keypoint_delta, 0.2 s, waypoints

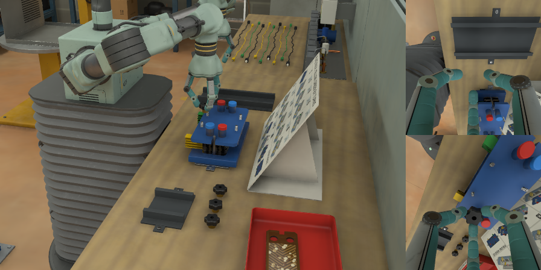R 12 532 1233, 0 100 0, 98 0 -19, 29, tips 0 -21 146, 21 12 146, -19 11 146. L 53 517 1591, 0 100 0, 96 0 29, 43, tips 0 29 147, 26 -15 146, -25 -15 146. Base. Camera 692, 1 46 89, 100 -1 0

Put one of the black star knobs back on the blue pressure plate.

R493513519515500483486500515t500512495i484491493m515491493 L500500500504500502496500499t500501500i500500500m500500500 B500500500
